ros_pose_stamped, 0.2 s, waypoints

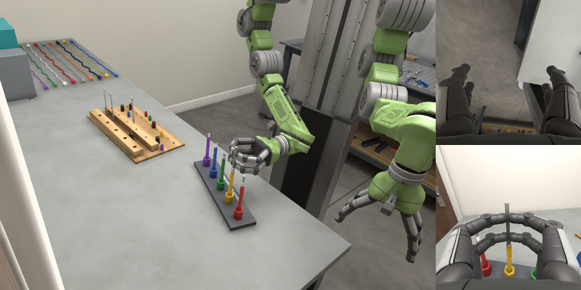R 469 -2 173, 96 -30 0, -30 -96 0, 1, tips 19 -9 130, 18 8 130, -18 8 130, -18 -9 131. L 452 377 176, 0 0 -100, 0 -100 0, 126, tips 18 74 147, 18 -74 147, -18 -74 147, -18 74 147. Base. Camera 1054 394 670, -67 -51 -54, -65 76 8
right_pose: {position: {x: 0.4685, y: -0.0020, z: 0.1731}, orientation: {x: 0.698, y: -0.106, z: 0.701, w: 0.106}}
right_gripper: {position: 0.0008}
right_thumb: {thumb_x: 0.0187, thumb_y: -0.0092, thumb_z: 0.1302}
right_index: {index_x: 0.0184, index_y: 0.0076, index_z: 0.1304}
right_middle: {middle_x: -0.0184, middle_y: 0.0080, middle_z: 0.1303}
right_ring: {ring_x: -0.0184, ring_y: -0.0088, ring_z: 0.1308}
left_pose: {position: {x: 0.4517, y: 0.3768, z: 0.1762}, orientation: {x: 1.000, y: 0.000, z: -0.001, w: 0.000}}
left_gripper: {position: 0.1261}
left_thumb: {thumb_x: 0.0184, thumb_y: 0.0740, thumb_z: 0.1466}
left_index: {index_x: 0.0184, index_y: -0.0741, index_z: 0.1465}
left_middle: {middle_x: -0.0184, middle_y: -0.0741, middle_z: 0.1465}
left_ring: {ring_x: -0.0184, ring_y: 0.0741, ring_z: 0.1465}
base: {forward: 0.0000, left: 0.0000, turn_left: 0.000}

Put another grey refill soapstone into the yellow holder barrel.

right_pose: {position: {x: 0.4690, y: -0.0028, z: 0.1744}, orientation: {x: 0.698, y: -0.106, z: 0.700, w: 0.106}}
right_gripper: {position: 0.0002}
right_thumb: {thumb_x: 0.0187, thumb_y: -0.0097, thumb_z: 0.1307}
left_pose: {position: {x: 0.4516, y: 0.3766, z: 0.1764}, orientation: {x: 1.000, y: 0.000, z: -0.001, w: 0.000}}
base: {forward: -0.0002, left: -0.0001, turn_left: 0.000}
